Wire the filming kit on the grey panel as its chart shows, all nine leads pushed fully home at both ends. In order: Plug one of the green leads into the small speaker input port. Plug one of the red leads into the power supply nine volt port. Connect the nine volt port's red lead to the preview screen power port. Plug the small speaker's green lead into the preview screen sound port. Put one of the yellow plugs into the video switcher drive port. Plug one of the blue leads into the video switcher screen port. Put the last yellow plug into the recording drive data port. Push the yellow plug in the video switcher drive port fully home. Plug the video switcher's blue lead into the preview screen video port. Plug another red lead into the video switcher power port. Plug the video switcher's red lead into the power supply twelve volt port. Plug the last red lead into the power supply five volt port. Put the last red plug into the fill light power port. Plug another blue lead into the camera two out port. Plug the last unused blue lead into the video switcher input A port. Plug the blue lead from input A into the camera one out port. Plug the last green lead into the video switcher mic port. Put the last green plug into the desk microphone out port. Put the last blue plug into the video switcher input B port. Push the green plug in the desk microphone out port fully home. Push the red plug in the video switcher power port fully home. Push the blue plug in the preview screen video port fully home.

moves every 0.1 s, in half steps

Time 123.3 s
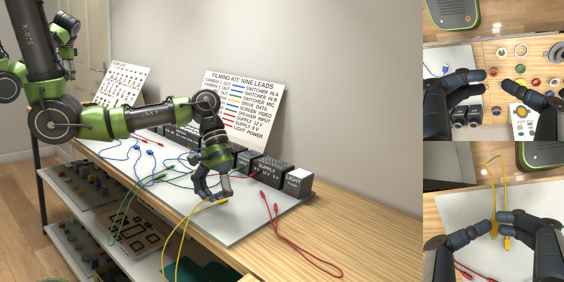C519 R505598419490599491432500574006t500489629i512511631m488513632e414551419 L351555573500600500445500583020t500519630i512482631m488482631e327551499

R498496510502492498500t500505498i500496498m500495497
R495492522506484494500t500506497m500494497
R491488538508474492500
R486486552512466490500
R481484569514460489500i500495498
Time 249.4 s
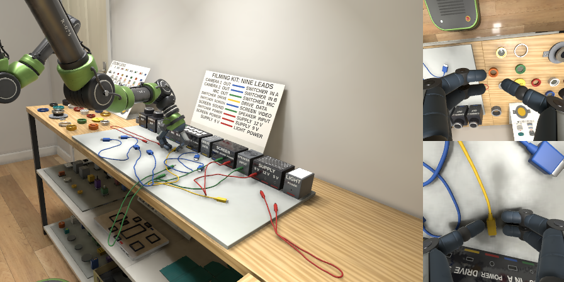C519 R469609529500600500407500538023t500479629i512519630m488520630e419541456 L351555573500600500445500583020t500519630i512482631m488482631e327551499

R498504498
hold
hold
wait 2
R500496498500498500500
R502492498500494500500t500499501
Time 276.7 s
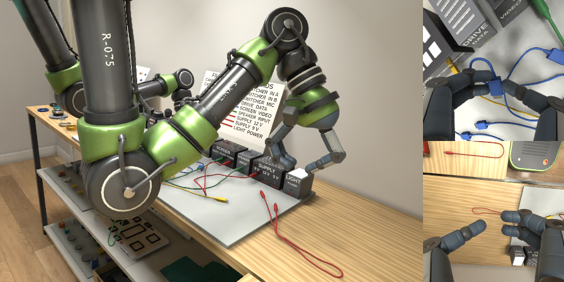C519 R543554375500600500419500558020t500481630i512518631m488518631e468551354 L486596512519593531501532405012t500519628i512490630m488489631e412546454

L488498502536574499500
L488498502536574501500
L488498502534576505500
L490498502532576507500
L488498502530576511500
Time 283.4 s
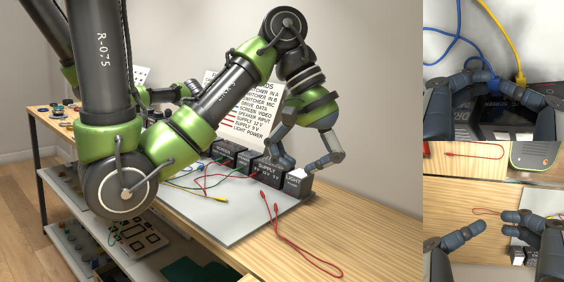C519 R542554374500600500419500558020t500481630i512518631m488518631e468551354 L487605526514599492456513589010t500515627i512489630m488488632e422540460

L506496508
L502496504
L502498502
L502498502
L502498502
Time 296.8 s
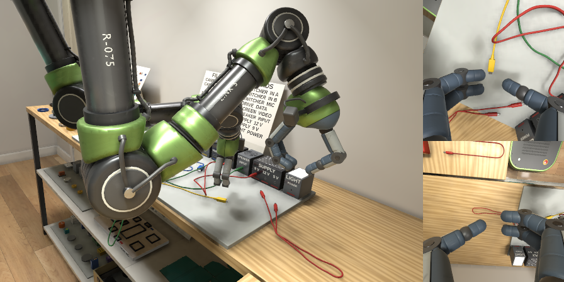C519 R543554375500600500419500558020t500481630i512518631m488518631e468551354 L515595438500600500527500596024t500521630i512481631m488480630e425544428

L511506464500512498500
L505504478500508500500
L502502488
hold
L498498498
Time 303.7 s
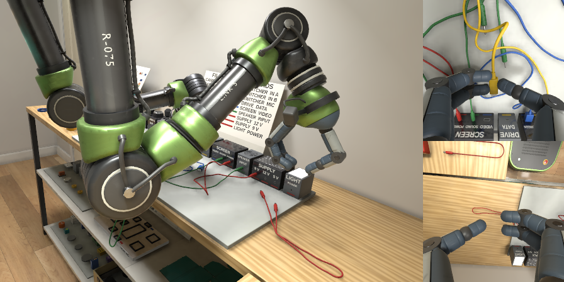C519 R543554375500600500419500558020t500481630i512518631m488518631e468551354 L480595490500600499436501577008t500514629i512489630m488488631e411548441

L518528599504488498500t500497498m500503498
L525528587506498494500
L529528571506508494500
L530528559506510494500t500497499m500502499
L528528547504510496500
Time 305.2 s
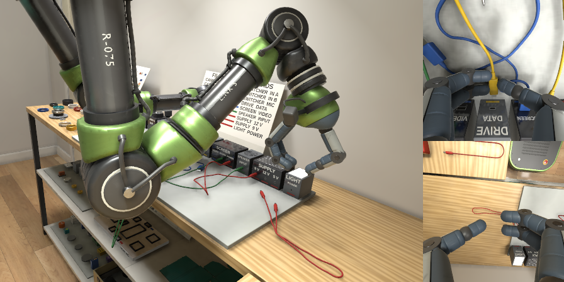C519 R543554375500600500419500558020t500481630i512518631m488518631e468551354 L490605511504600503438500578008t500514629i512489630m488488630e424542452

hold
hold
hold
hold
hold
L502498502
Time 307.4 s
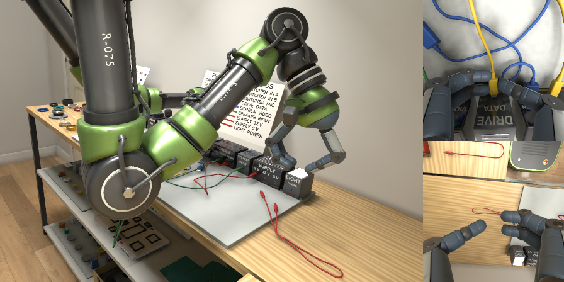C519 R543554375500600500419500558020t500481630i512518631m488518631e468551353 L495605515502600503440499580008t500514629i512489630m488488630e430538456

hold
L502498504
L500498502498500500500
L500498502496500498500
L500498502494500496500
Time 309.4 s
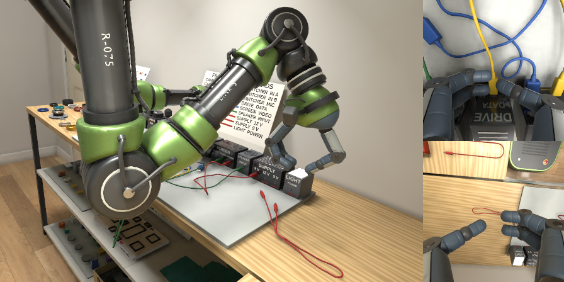C519 R543554375500600500419500558020t500481630i512518631m488518631e468551354 L496605516502600497440504580006t500512628i512490630m488488630e433535459

L510496510498500496500
L512496512494500494500
L511496514496500496500
L513494515502500500500
L512496512500500498500
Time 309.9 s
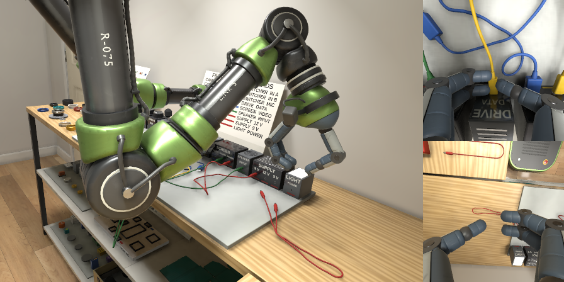C519 R542554375500600500419500558020t500481630i512518631m488518631e468551354 L497605517503600495441506580006t500512628i512489631m488488630e434534460

L512494512498500496500
L512494512500500496500
L510494512504500500500
L506494506
L500496502
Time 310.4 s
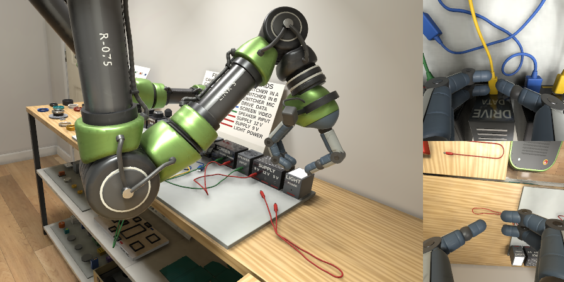C519 R542554375500600500419500558020t500481630i512518631m488518631e468551354 L497605517503600495441506581006t500512628i512489631m488488630e434534460

L496496498
L494498496
hold
hold
Lt500493497m500507497
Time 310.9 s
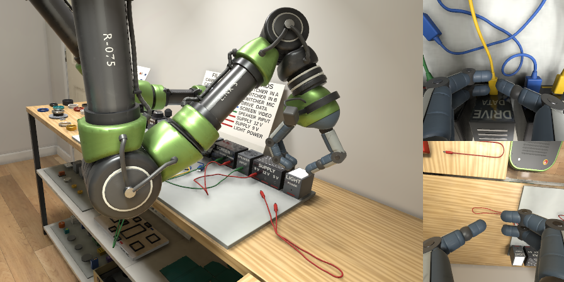C519 R543554375500600500419500558020t500481630i512518631m488518631e468551354 L497605517503600496441505581006t500512628i512490630m488488630e432535459

Lt500495497i500506497m500506497
Lt500494497
Lt500493496i500506497
Lm500507497
Lt500496498i500503498m500504498
L498498500t500502499i500497499m500498499
Lt500506501i500492500m500494500
Lt500507501i500492501m500494500
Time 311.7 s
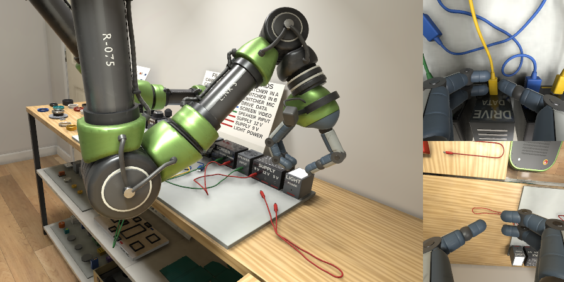C519 R543554375500600500419500558020t500481630i512518631m488518631e468551353 L497605517503600496441505580014t500516629i512485630m488485630e433535459

Li500494501m500495500
Lm500498500
Li500499500
hold
Lt500499500
hold
L496496498
L494484496
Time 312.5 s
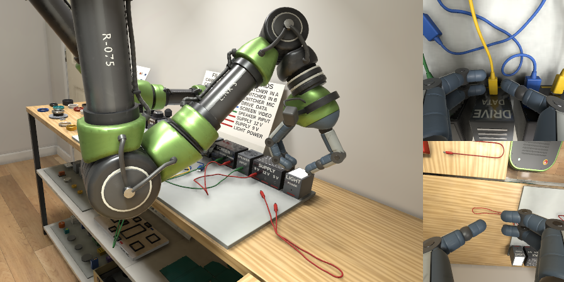C519 R543554375500600500419500558020t500481630i512518631m488518631e468551353 L496604517503600496441505580020t500519629i512482631m488482630e433535459

L488470490
L479458481
L471454471
L465456467
L465460467
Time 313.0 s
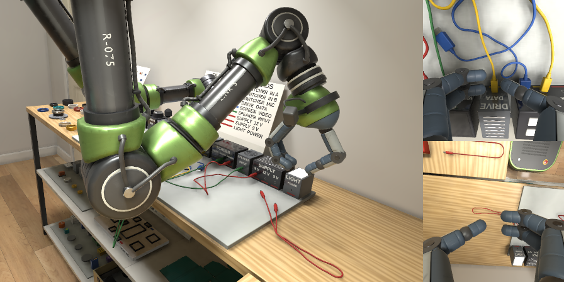C519 R543554375500600500419500558020t500481630i512518631m488518631e468551354 L492597513504600496441505580020t500519629i512482631m488482630e428539456

L473466475
L481472481
L488480490
hold
hold
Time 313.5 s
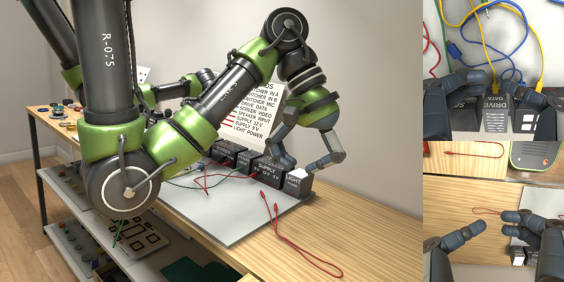C519 R543554375500600500419500558020t500481630i512518631m488518631e468551354 L489593510503600496441505580020t500519629i512482631m488482630e424541453

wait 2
Lt500503502i500498502m500498502
Lt500515512i500487511m500486511
Lt500535518i500466517m500466517
Lt500546513i500457513m500457513
Lt500539504i500463505m500464505
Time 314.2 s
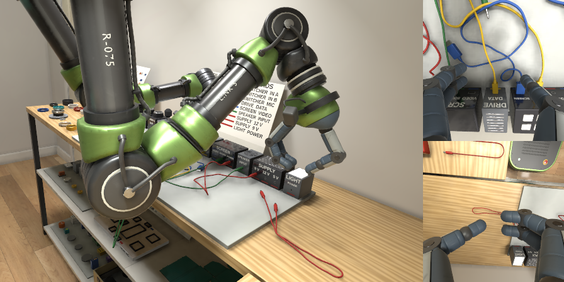C519 R543554375500600500419500558020t500481630i512518631m488518631e468551354 L489593510503600496441505580099t500560648i512443649m488444648e424541453

hold
Lt500509498i500488498m500488498
Lt500503499m500493499
hold
Lt500496500i500504500m500505501
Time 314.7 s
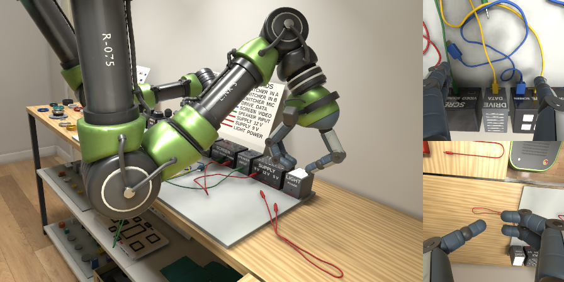C519 R543554375500600500419500558020t500481630i512518631m488518631e468551354 L489593510503600496441505580126t500574646i512427647m488426647e424541453

Lt500484504i500518505m500520506
Lt500470506i500520505m500521505
Lt500470505i500521504m500521504
Lt500471501i500521502m500521502
Lt500479498i500521501m500521501
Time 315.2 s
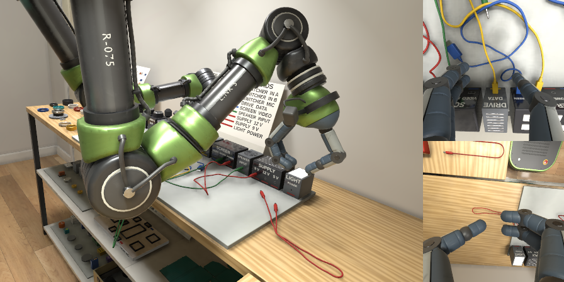C519 R543554375500600500419500558020t500481630i512518631m488518631e468551354 L489593510503600496441505580062t500536651i512456652m488457653e424541453

Lt500484496i500520499m500518499
Lt500488495i500515498m500513498
Lt500491496i500510498m500509498
Li500508497m500507497
Li500507497m500507497
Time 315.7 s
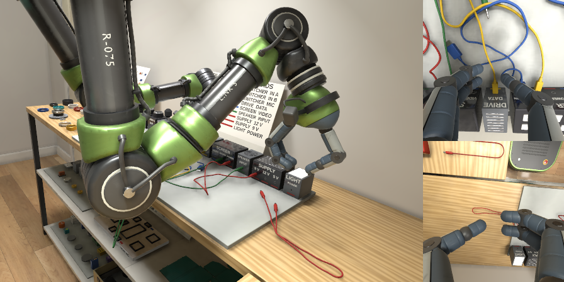C519 R543554375500600500419500558020t500481630i512518631m488518631e468551354 L489593510503600496441505580026t500519646i512477649m488476650e424541453

Li500506497m500506497
Li500504498m500505497
hold
hold
L491496514500496500500t500499500i500501500m500501500
L483492527502494502500
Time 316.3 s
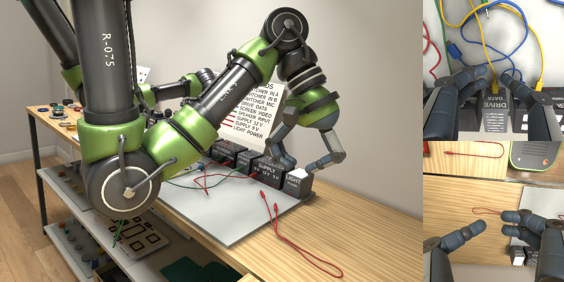C519 R543554375500600500419500558020t500481630i512518631m488518631e468551354 L489593510503600496441505580020t500519645i512482647m488482646e424541453

L470490547502490502500
L462492557504490504500
L456498566504488504500
L456502566504488504500
L458506562504488502500
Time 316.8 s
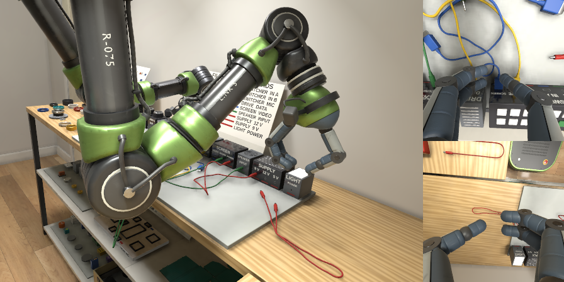C519 R543554375500600500419500558020t500481630i512518631m488518631e468551354 L483592521501600498435502576019t500518645i512482647m488483647e424540458

L464508555504490502500
L470510543502492502500
L477508533502494502500
L485506519
hold
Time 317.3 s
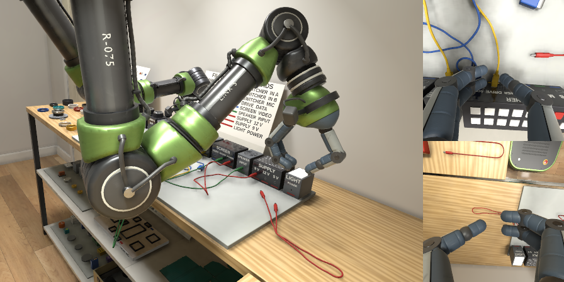C519 R543554375500600500419500558020t500481630i512518631m488518631e468551353 L477594530500600499431501572019t500518645i512482647m488483647e423539461

L496500504502498500500
hold
hold
hold
L502506504
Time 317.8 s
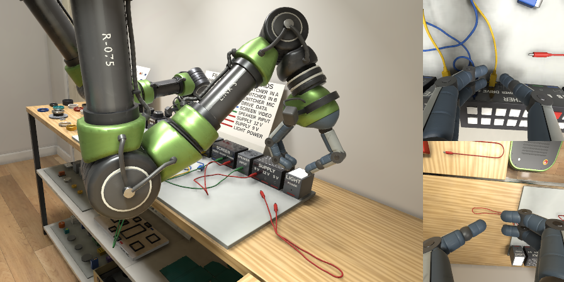C519 R543554375500600500419500558020t500481630i512518631m488518631e468551353 L477594530500600500430500572019t500518645i512482647m488483647e423539461

L506516510
L511522514
L511524516
hold
L504510506
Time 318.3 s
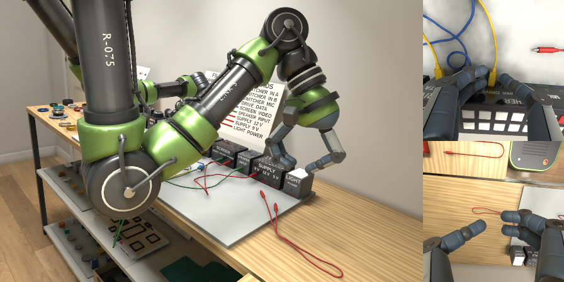C519 R543554375500600500419500558020t500481630i512518631m488518631e468551353 L479598533500600500430500572019t500518645i512482647m488483647e426537464

hold
hold
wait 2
L500506500500504500500
L500514500
L500520500500506500500
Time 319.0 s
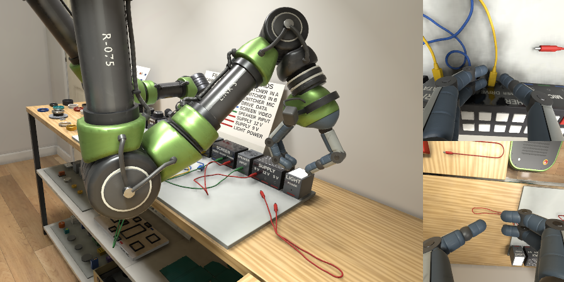C519 R543554375500600500419500558020t500481630i512518631m488518631e468551353 L479599533500600500431500573019t500518645i512482647m488483647e426537464

L500522500500506500500
L500516500
hold
hold
hold
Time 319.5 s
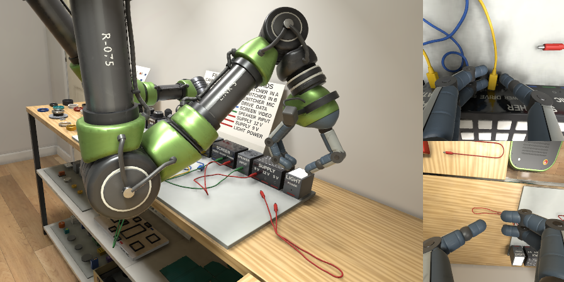C519 R543554375500600500419500558020t500481630i512518631m488518631e468551354 L480602534500600500433500574018t500518645i512482647m488485646e426537464

Lt500496500i500505500m500502501
Lt500495500i500506500m500503501
L498502498500500500500t500495500i500506499m500498500
Lt500500499i500506499m500497500
Lt500501500i500506500
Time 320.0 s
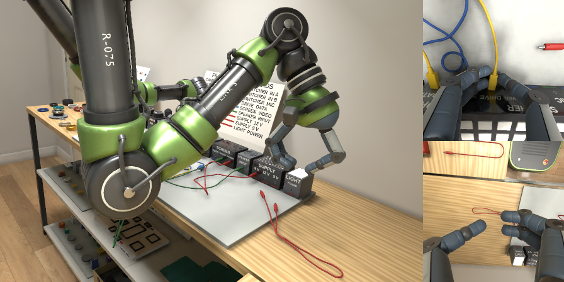C519 R543554375500600500419500558020t500481630i512518631m488518631e468551354 L480602534500600500433500574010t500515646i512489647m488486646e426537464

hold
Lt500497499i500501499m500501500
Lt500490496i500505497m500505498
Lt500484493i500509495m500510497
Lt500484493i500511495m500511496
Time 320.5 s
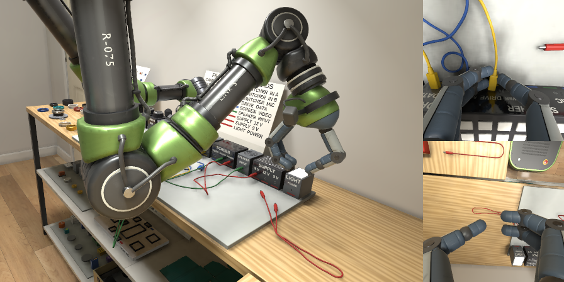C519 R543554375500600500419500558020t500481630i512518631m488518631e468551354 L480602533500600500433500574007t500513644i512492646m488487646e426537464

Li500512495
L500498498m500511496
hold
L504496500
L506496502
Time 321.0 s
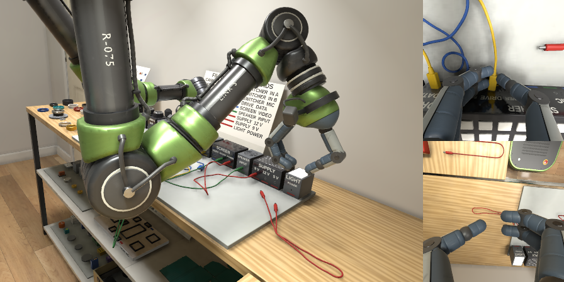C519 R543554375500600500419500558020t500481630i512518631m488518631e468551354 L480602533500600500433500574006t500513644i512492646m488487646e426537464

L510494506
L512496508
L514496511
L515496515
L517496515
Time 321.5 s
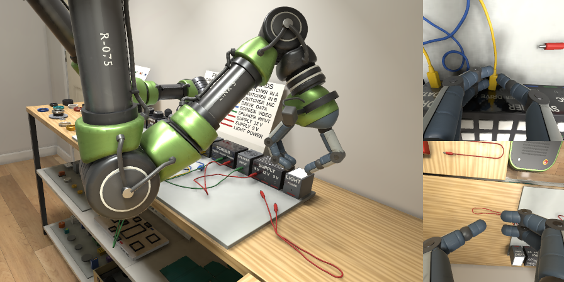C519 R542554375500600500419500558020t500481630i512518631m488518631e468551354 L480602534499600499433500574006t500513644i512492646m488488646e428535465

L517496517
L517496517
hold
L506498508
L498498500
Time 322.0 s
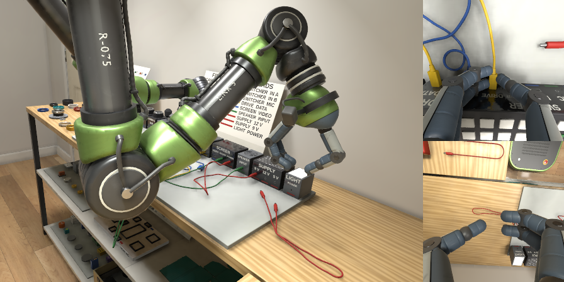C519 R542554375500600500419500558020t500481630i512518631m488518631e468551354 L481602534499600498433500574006t500512644i512491646m488488646e429535466

L494500496
L492500496
L494500496
hold
hold
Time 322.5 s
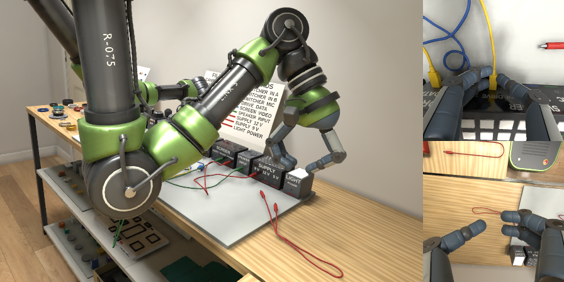C519 R543554375500600500419500558020t500481630i512518631m488518631e468551354 L480602533500600500433500574006t500512644i512491646m488488646e427537464

hold
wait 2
L498500498t500490496i500508496m500507497
Lt500500499i500498499m500500499
Lt500506501i500492500m500495501
Lt500507502i500491501m500494501
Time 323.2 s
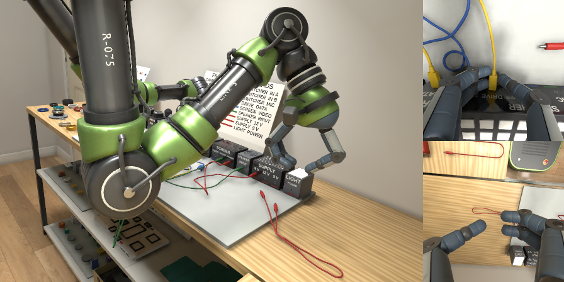C519 R543554375500600500419500558020t500481630i512518631m488518631e468551353 L480602533500600500433500574012t500516645i512487646m488487646e426537464

Lt500506501i500492501m500493501
L498500498t500503500i500497500m500493501
Lm500493502
Lt500499500m500492502
Lm500492502
L498498498m500491502
L496482494
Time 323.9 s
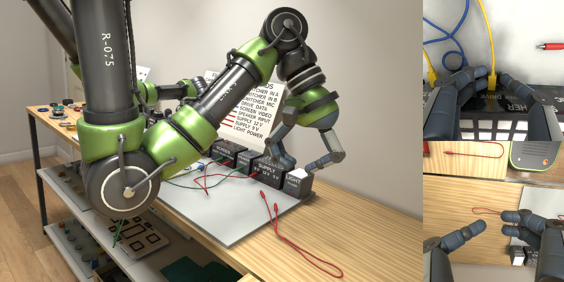C519 R543554375500600500419500558020t500481630i512518631m488518631e468551354 L480602534500600500433500574019t500519645i512482646m488484646e426537464

L492464488m500491502
L483444477m500492502
L467430469m500497501
L443418460500502500500m500503499
L420410455m500505499
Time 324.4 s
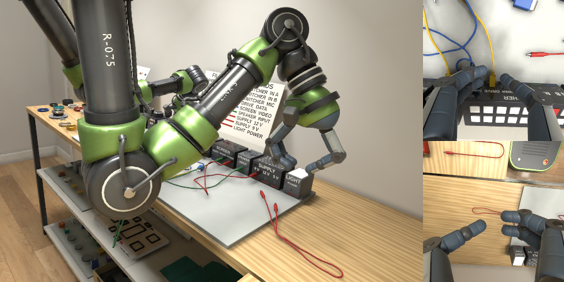C519 R543554375500600500419500558020t500481630i512518631m488518631e468551353 L475590529500600500434500575022t500519645i512482646m488478647e422540460

L400404454498506500500m500505499
L384402454498508500500
L374404455500510500500
L368408455500510500500
L363414457502512500500
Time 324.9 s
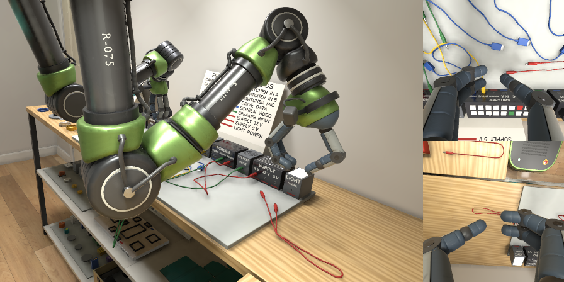C519 R543554375500600500419500558020t500481630i512518631m488518631e468551354 L452572520501600500438500578020t500519645i512482646m488481647e407547450

L363420457502514500500
L369428459502512500500
L377438461502512502500
L389448466
L399460470500506504500
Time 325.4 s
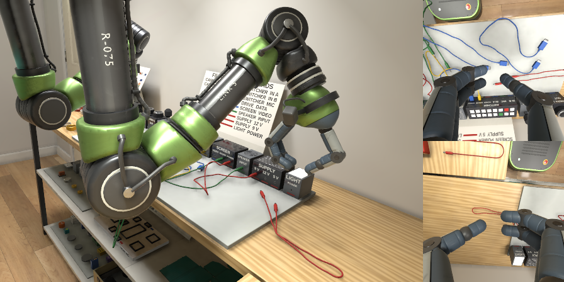C519 R543554375500600500419500558020t500481630i512518631m488518631e468551354 L428559513501600502444499583020t500519645i512482646m488481647e395551440

L413468473
L427476475498502502500
L441482480498500502500
L455488484
L470492489498500502500
